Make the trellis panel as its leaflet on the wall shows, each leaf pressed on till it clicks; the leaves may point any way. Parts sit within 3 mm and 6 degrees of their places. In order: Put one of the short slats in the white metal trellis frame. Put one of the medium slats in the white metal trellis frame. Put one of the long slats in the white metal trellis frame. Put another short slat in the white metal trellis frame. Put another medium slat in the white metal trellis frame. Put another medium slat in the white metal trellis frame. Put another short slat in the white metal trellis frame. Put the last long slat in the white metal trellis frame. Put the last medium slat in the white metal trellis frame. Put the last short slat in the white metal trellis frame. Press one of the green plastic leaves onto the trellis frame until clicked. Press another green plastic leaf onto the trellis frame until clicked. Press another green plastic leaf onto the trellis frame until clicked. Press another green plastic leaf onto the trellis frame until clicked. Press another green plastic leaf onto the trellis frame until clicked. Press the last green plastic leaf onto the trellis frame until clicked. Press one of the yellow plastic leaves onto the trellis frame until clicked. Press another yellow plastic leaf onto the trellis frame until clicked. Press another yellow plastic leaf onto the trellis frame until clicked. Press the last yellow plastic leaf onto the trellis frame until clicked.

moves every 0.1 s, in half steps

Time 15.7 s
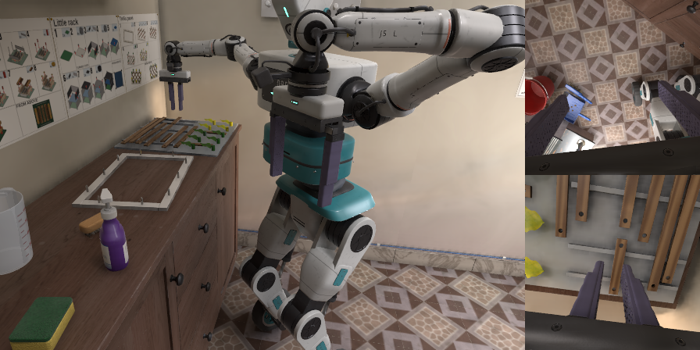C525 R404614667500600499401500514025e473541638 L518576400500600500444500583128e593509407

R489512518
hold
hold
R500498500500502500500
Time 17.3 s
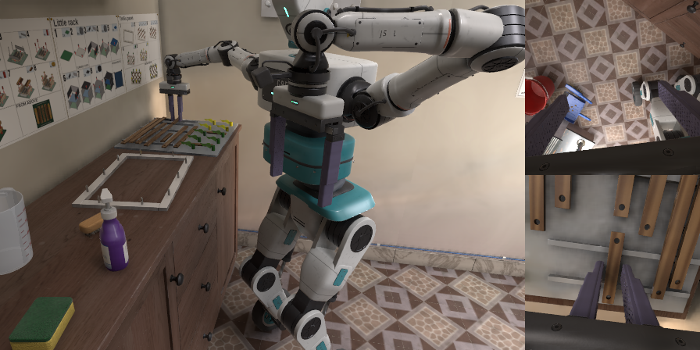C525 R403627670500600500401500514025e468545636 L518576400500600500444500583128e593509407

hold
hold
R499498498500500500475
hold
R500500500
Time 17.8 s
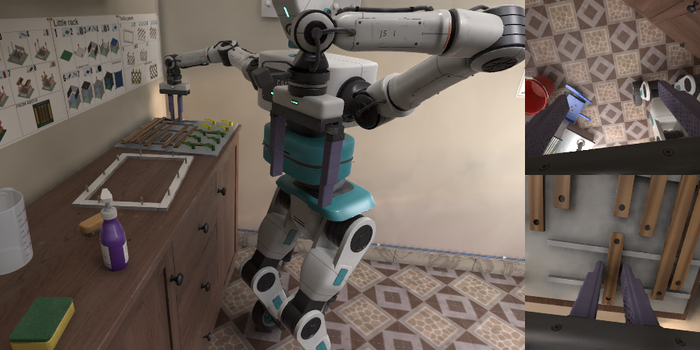C525 R403628670500600500401500514025e468545636 L518576400500600500444500583128e593509407

hold
hold
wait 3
R500482500
R501462497e511498506
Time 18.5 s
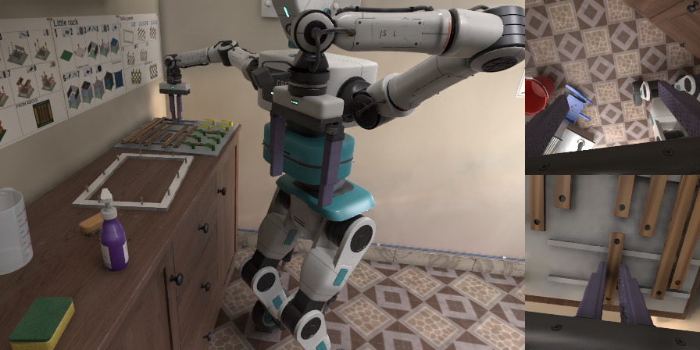C525 R403626670500600500401500514017e468545636 L518576400500600500444500583128e593509407

R507444477500496500500
R511438453500492500500
R519452427500488500500
R523474406499482498500
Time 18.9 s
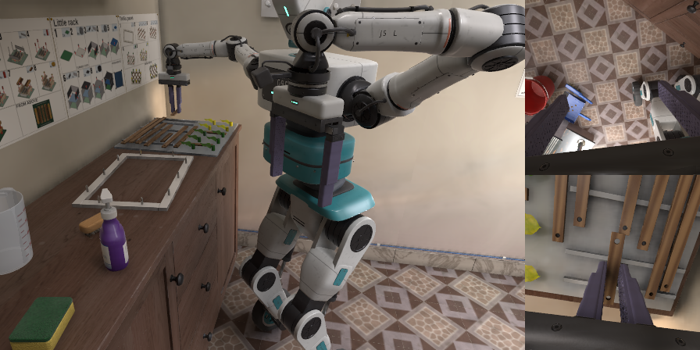C525 R405615660499600501400499509017e477540639 L518576400500600500444500583128e593509406

R525488396499478498500
R525494392497476499500
R525496392496476500500e524494504
R525496392497474497500e517500503
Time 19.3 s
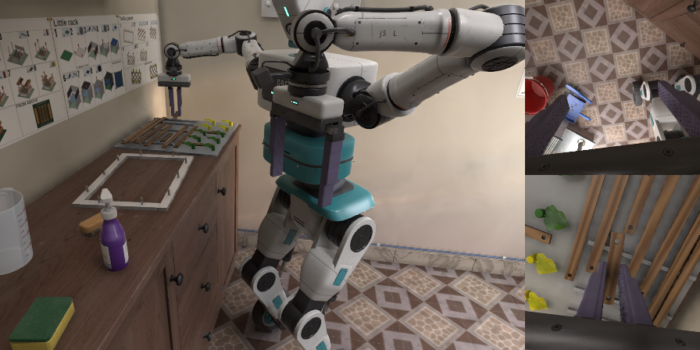C525 R410612638499600501400499491017e485536640 L518576400500600500444500583128e593509407

R526498393497472499500e507500501
R526498393497470499500
R525500392497470499500
R525502392499470498500
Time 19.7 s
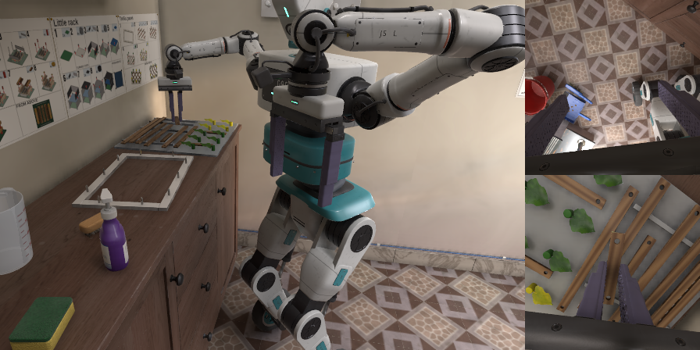C525 R415612618499600501404499473017e486535640 L518576400500600500444500583128e593509407

R525504392499472498500
R526504393497472499500e464520494
R526506393497472499500
R524508394497472499500
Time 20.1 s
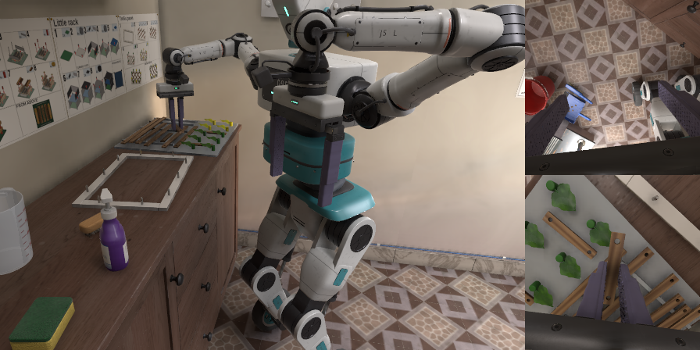C525 R420612594499600501412500453017e478539639 L518576400500600500444500583128e593509406

R524512394499474498500
R524512394499478498500
R524512399499480498500
R524512408497482499500
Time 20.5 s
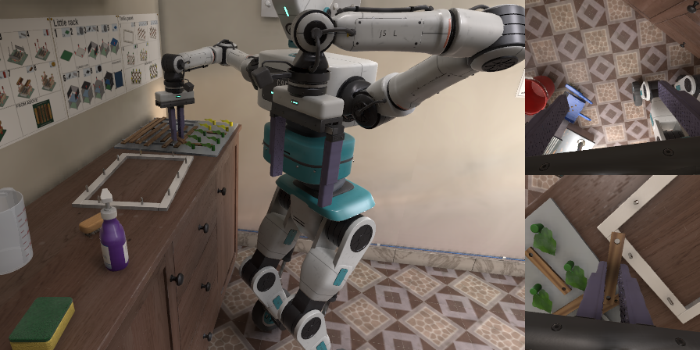C525 R425615571500600501422501437017e462546633 L518576400500600500444500583128e593509406

R518510428498486501500
R512506450498492501500
R507502472
hold
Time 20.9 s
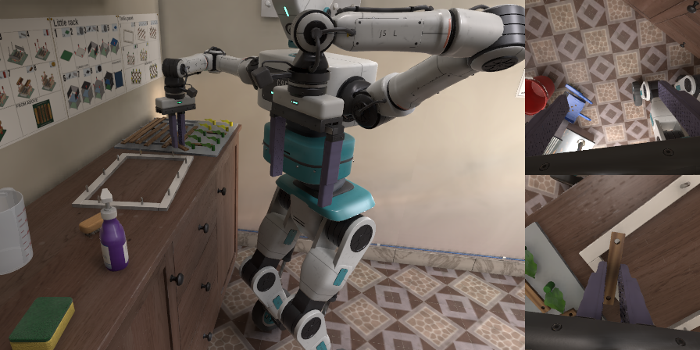C525 R429617557500600500428500431017e453552628 L518576400500600500444500583128e593509406

hold
hold
R500514500
R501526497
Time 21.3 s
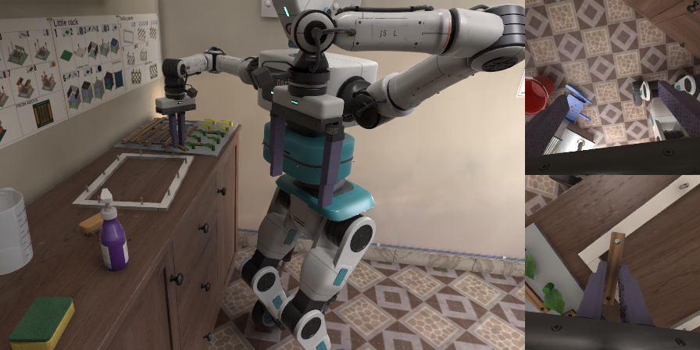C525 R429617557500600500428500431017e454552628 L518576400500600500444500583128e593509406

R501534497
R502538499
R500536500
R500530500
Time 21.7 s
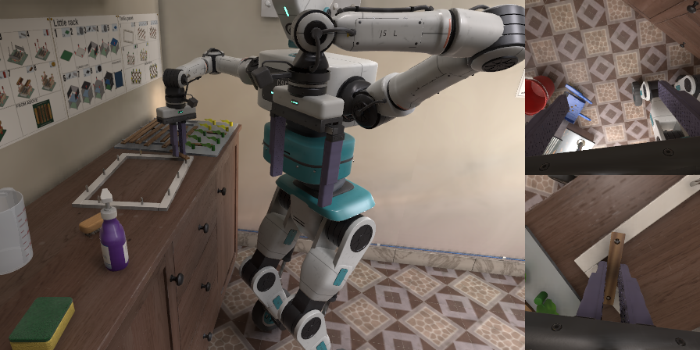C525 R429625556500600500428500431017e453553627 L518576400500600500444500583128e593509406

R500524500
R500516500
R500508500
hold
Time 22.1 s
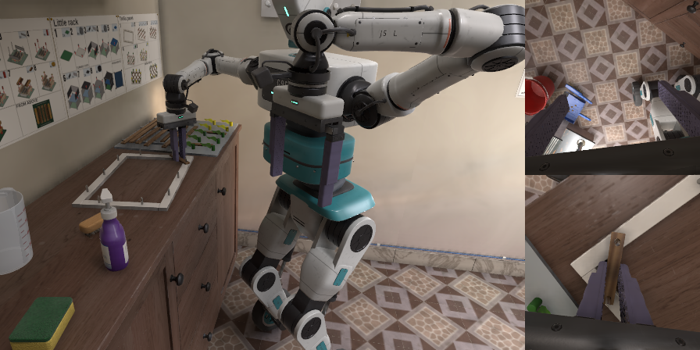C525 R429629556500600500428500431017e453553627 L518576400500600500444500583128e593509406

hold
R500500500500500500510
R500500500500500500506
hold
hold
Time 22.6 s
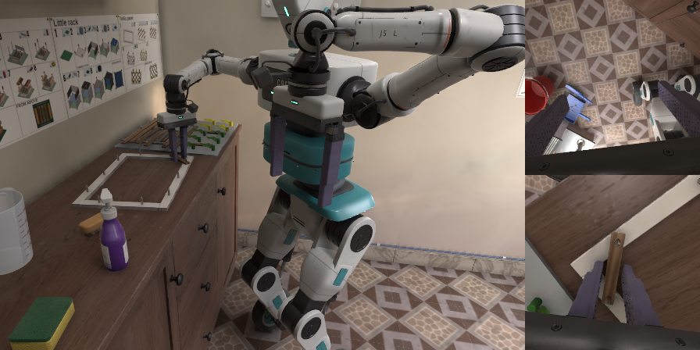C525 R429629556500600500428500431027e453553627 L518576400500600500444500583128e593509406

hold
hold
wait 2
R500482500
R499460503500502500500
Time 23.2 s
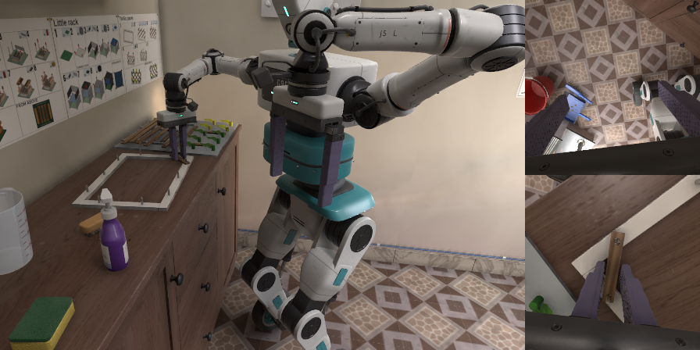C525 R429626556500600500428500431023e453553627 L518576400500600500444500583128e593509406

R488438512500506500500
R475428527502510499500
R455446551502522499500
R439474568500532500500
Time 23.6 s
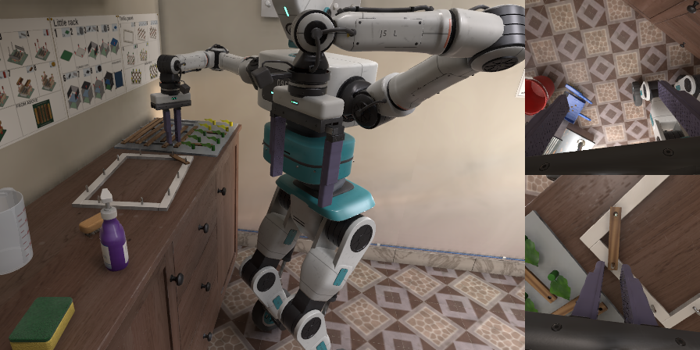C525 R423614562500600500422500438023e456549630 L518576400500600500444500583128e593509406

R435490574500536500500
R440496570500538500500
R443498563500538500500e513498509
R444498561500538500500
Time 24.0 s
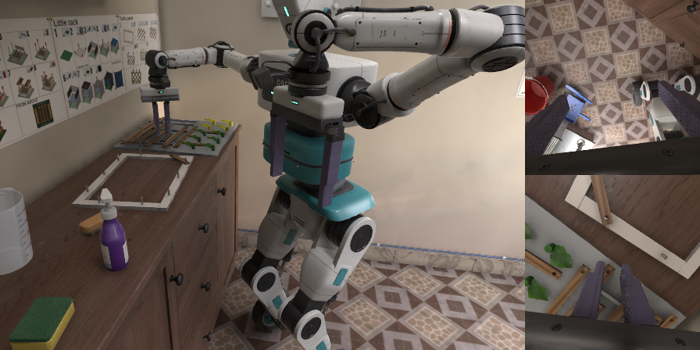C525 R409613579501600499406500465023e461547633 L518576400500600500444500583128e593509406

R444500561501538502500
R445502563503538501500
R443504563503538501500
R440506565501538502500
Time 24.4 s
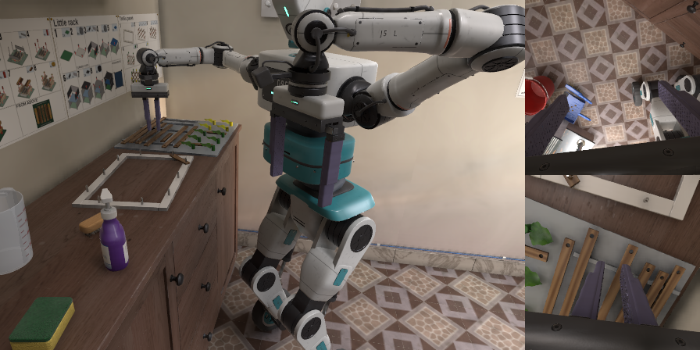C525 R396613593501600500400501494023e461547632 L518576400500600500444500583128e593509407

R439508568501536502500
R441508567501532502500
R452506553501524502500
R467504537503514501500
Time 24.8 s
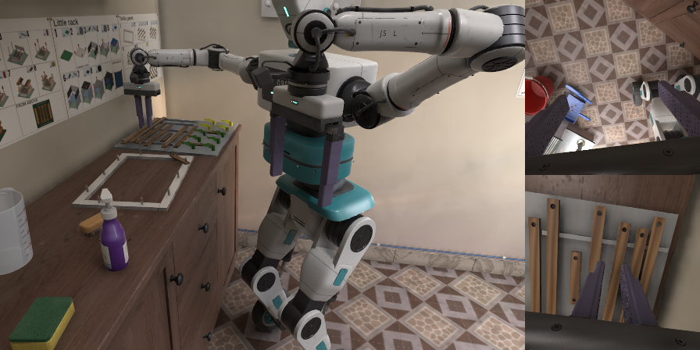C525 R386615605501600499401501514023e457549630 L518576400500600500444500583128e593509407

R482502519503506501500
hold
hold
hold
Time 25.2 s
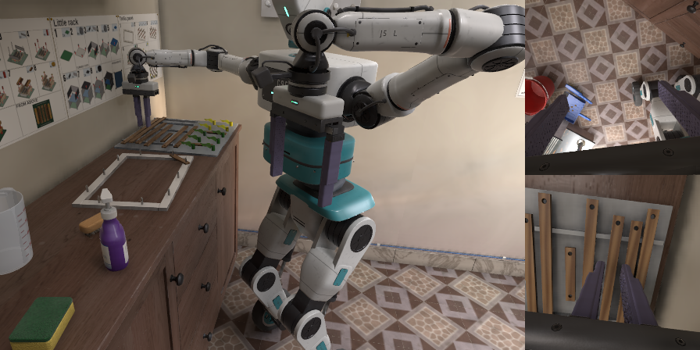C525 R384615608500600500401500517023e456550629 L518576400500600500444500583128e593509407

R502504514
R504508529
R507510543
R509514549
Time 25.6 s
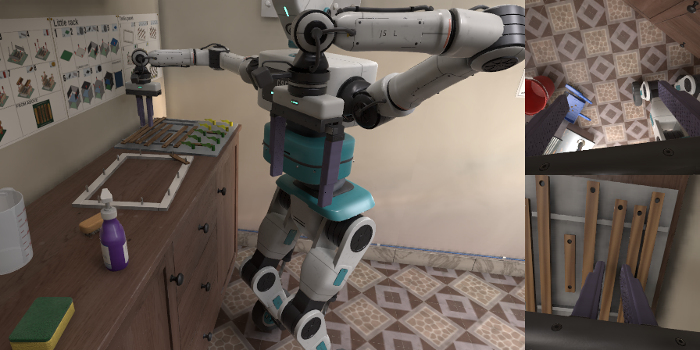C525 R385617613500600500401500517023e458549631 L518576400500600500444500583128e593509406

R509518549
R507520543
R505526531
R503530521
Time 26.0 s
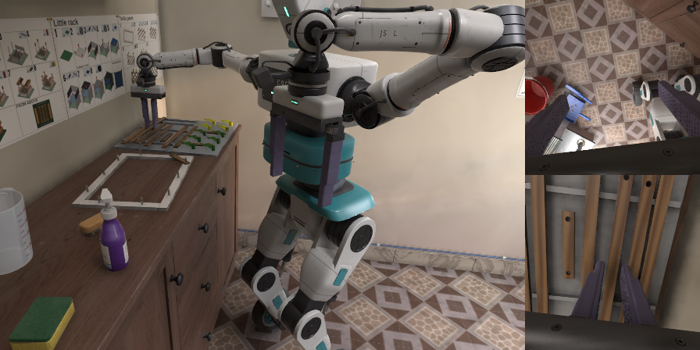C525 R387622623500600500401500517023e461547632 L518576400500600500444500583128e593509406

R502530510
R501526502
R499522498
R499516498
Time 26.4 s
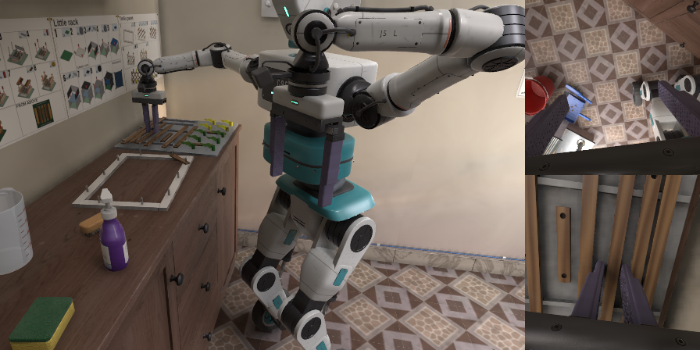C525 R387628624500600500401500517023e460547632 L518576400500600500444500583128e593509406

R500508500
hold
R500500500
R500500500500498500477
hold
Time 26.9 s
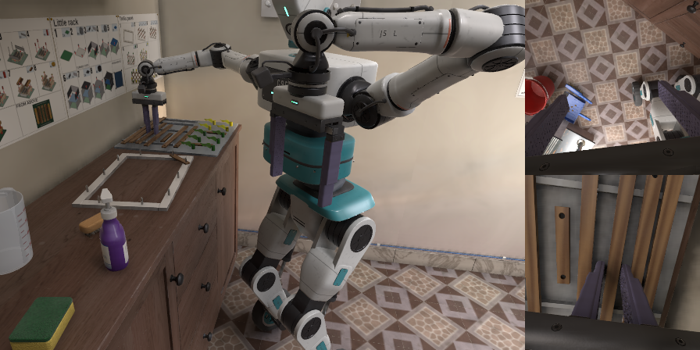C525 R387628624500600500401500516023e460547632 L518576400500600500444500583128e593509406

hold
hold
hold
hold
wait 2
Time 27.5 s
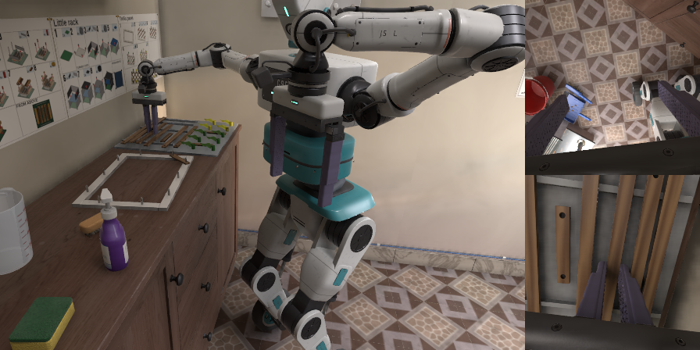C525 R387628624500600500401500516017e460547632 L518576400500600500444500583128e593509407

hold
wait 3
R500484500
R501464497
R506442484500498500500
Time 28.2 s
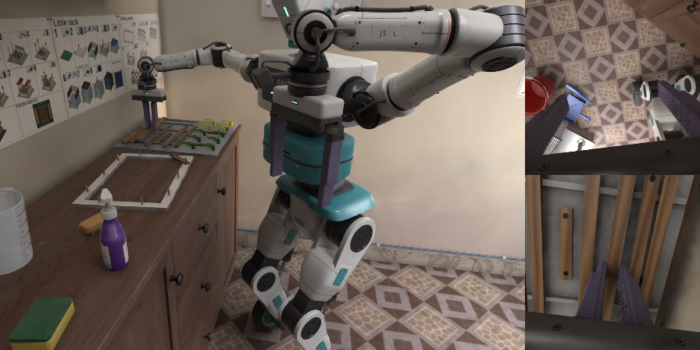C525 R387624623500600500401500516017e461547632 L518576400500600500444500583128e593509407

R512432464500492500500
R522446437500484500500
R531472413499476498500e503504503
R535488403499470498500
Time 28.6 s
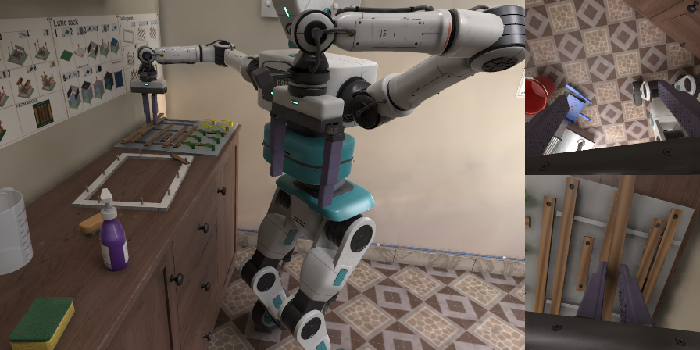C525 R391614610500600501400500504017e463546633 L518576400500600500444500583128e593509407

R533492399499468498500
R534494401499466498500
R533496404497464499500
R534498405497464499500
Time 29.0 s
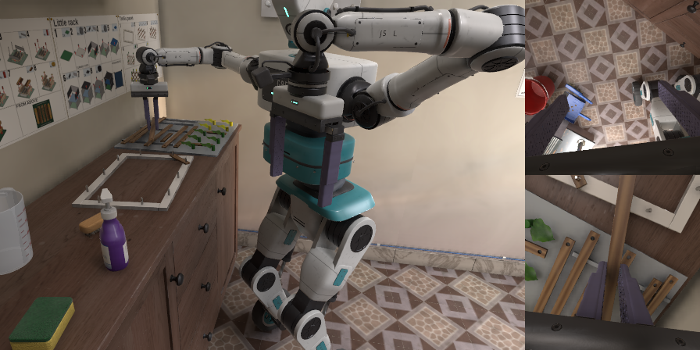C525 R398612589500600501402500479017e460548632 L518576400500600500444500583128e593509407

R532500406499464498500
R531504404499464498500
R533508404500464500500
R535510403500464500500
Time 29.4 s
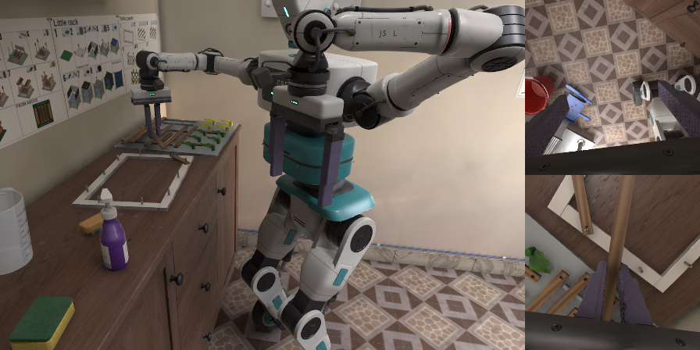C525 R405613568500600501412500453017e452553626 L518576400500600500444500583128e593509407

R532512402499466498500
R532514406499472498500e452526449
R529514414498476501500e460522450
R522512433498482501500
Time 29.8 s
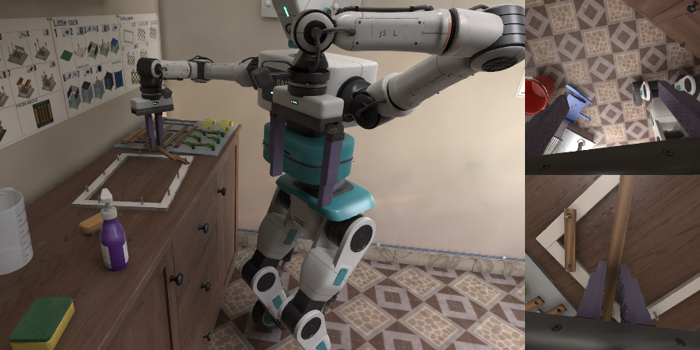C525 R412616546500600501426500433017e441560615 L518576400500600500444500583128e593509407

R515510456497490499500
R508504479499496498500
hold
R500500500
R500500500
R500502500
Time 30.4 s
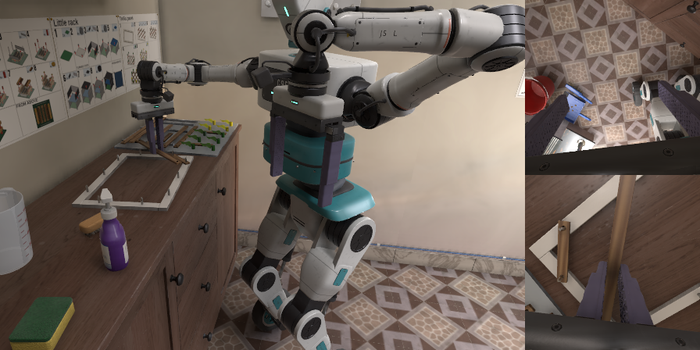C525 R413617542500600500428501431017e438562611 L518576400500600500444500583128e593509406

R500514500
R500526500
R498536501
R498540501
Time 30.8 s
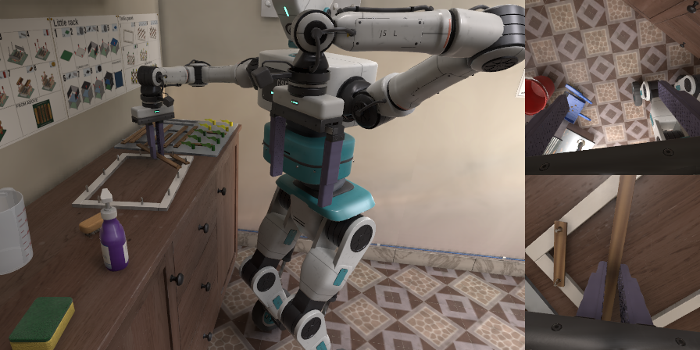C525 R413622542501600500428501431017e439563611 L518576400500600500444500583128e593509406

R500536500
R500530500
R500524500499500503500
R500518500
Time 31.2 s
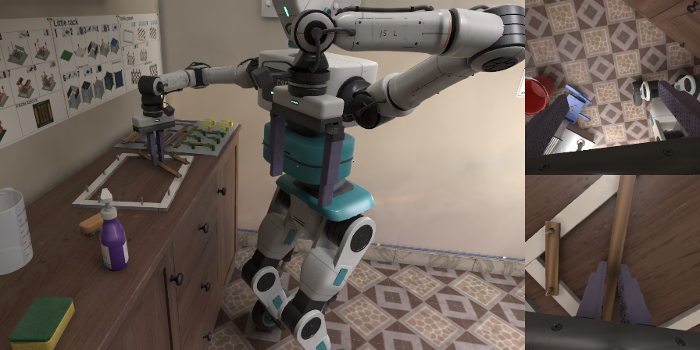C525 R413629542500600500428500431017e440565612 L518576400500600500444500583128e593509406

R500508500
hold
R500502500
hold
R500502500500500500510
R500502500500500500506
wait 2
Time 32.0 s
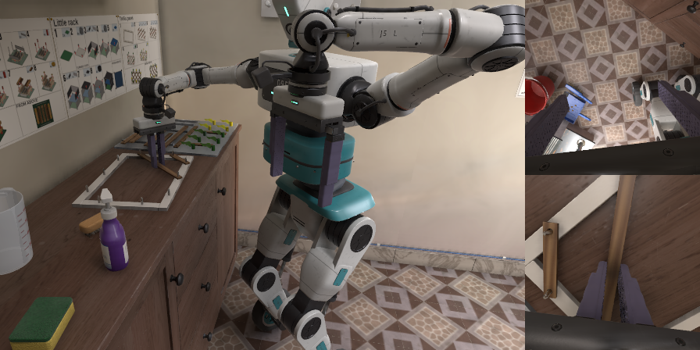C525 R413630542500600500428500431017e440565612 L518576400500600500444500583128e593509406

hold
hold
hold
hold
R500484500
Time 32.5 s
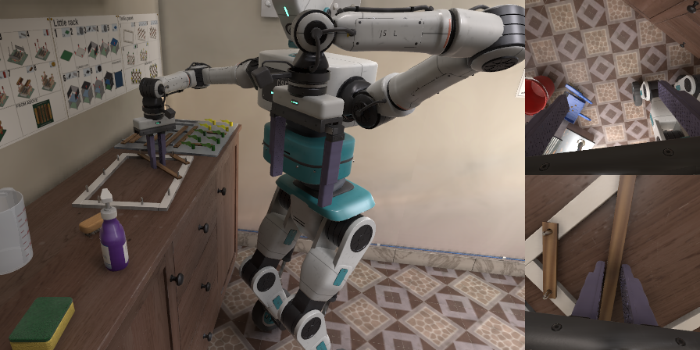C525 R413630542500600500428500431023e440565612 L518576400500600500444500583128e593509406

R499464503
R497438512500502500500
R491426528500506500477
R479440556498512501500
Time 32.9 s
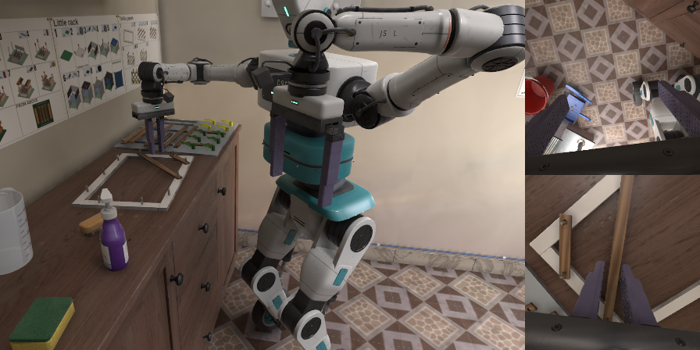C525 R412616546499600499426499433023e441561614 L518576400500600500444500583128e593509406

R471466581495518504500
R467482596496524506500
R466490599496526506500
R464494600494528507500
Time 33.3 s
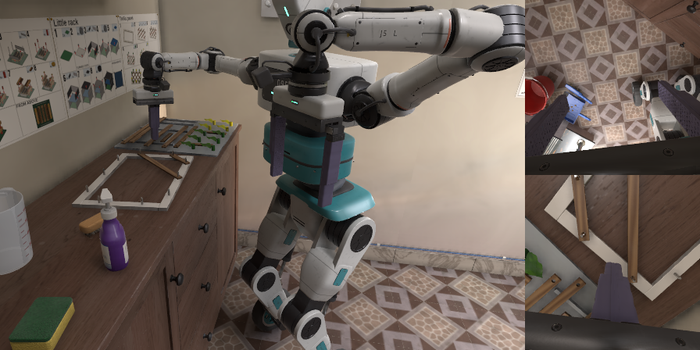C525 R405613567495600496415494448000e453552627 L518576400500600500444500583128e593509406

R464494600495530509500
R465494602496532511500e561468536
R464496600498532510500e555470528
R464498600498534510500e550474523
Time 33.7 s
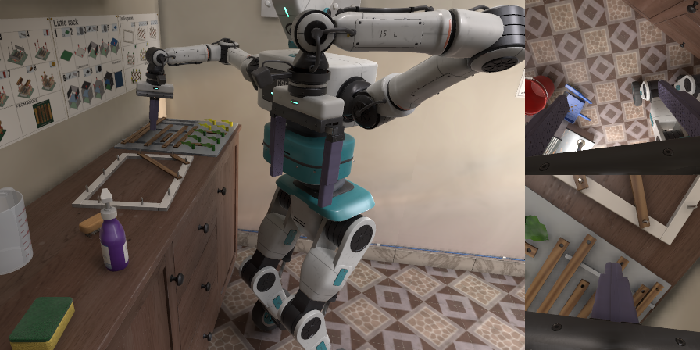C525 R397612589487599496406486470000e466544635 L518576400500600500444500583128e593509406

R465500602498534510500
R464500600498532510500
R465500602500530509500
R465498602501530511500
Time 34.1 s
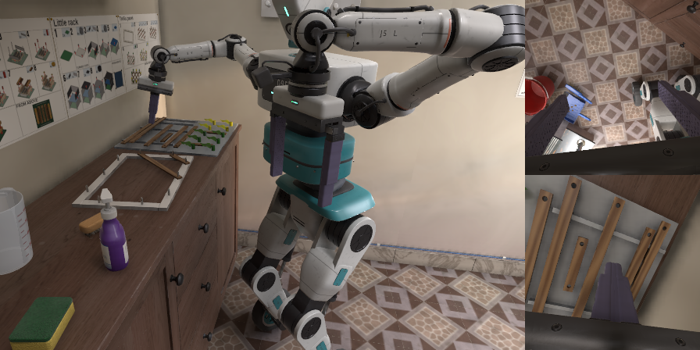C525 R391612608480598498402480491000e474540638 L518576400500600500444500583128e593509406

R465496602501528511500
R467496596502524508500
R468498589501520506500
R476498568501514506500e498508501
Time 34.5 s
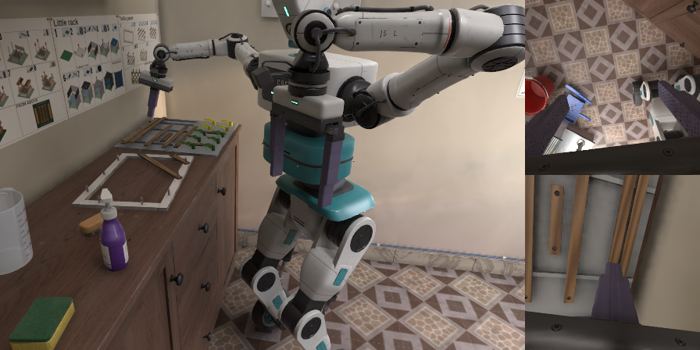C525 R384611630474597502404474509000e476539638 L518576400500600500444500583128e593509406

R484498547502510504500
R493498523
hold
R500500500
hold
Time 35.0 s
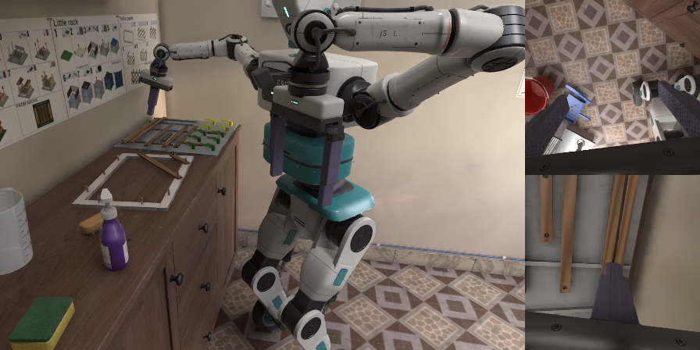C525 R382611636473596504405473513000e475540638 L518576400500600500444500583128e593509407

R497500499
R491508500
R486518502
R481530502
